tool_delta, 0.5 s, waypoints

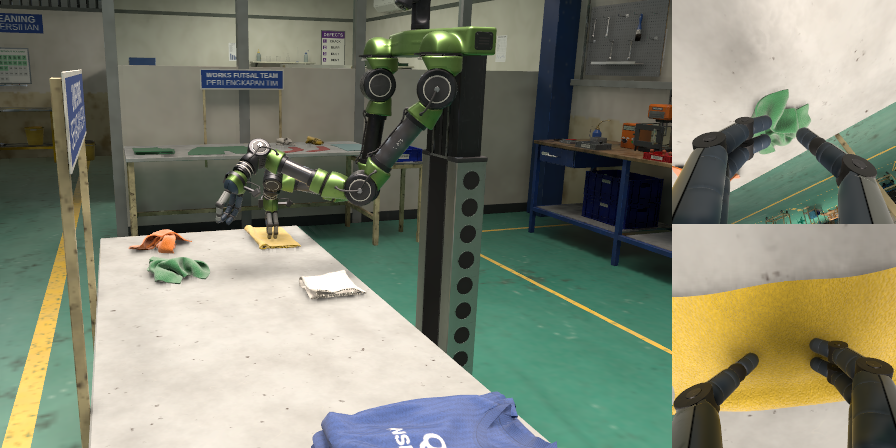R -244 617 2401, 0 100 0, 28 -1 -96, 56, tips 0 -37 145, 12 36 146, -12 36 146. L -344 453 1935, -36 93 -12, -31 -24 -92, 27, tips 0 22 146, 12 -22 146, -12 -22 147. Base. Camera 1441, 0 23 97, 100 -1 0

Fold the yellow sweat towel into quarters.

R500500507500500500494t500505500i500495500m500495500 L500500500500500500499t500500500i500500500m500500500 B500500500
